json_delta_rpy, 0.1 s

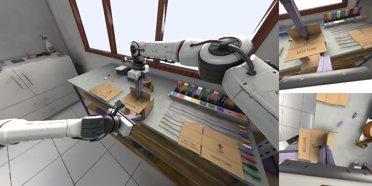R 600 -60 123, 0 0 -100, 76 -65 0, 2. L 472 -42 67, 53 -60 -60, -75 -67 0, 0. Base. Head -7 38. Camera 154 -10 478, 78 -9 -61, -12 -99 0

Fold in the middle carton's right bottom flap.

{"right": {"grip": 0.00}, "left": {"position": {"x": 10.5, "y": -1.8, "z": -4.2}}}
